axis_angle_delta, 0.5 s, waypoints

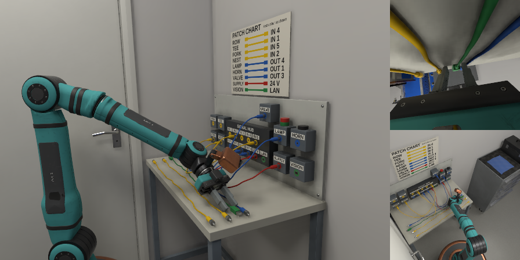R 516 -387 16, 14 -80 -58, 98 18 -1, 31. Camera 63 -1054 406, 45 88 -18, 89 -46 -3

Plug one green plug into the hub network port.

position: 0.0 -1.9 -0.1
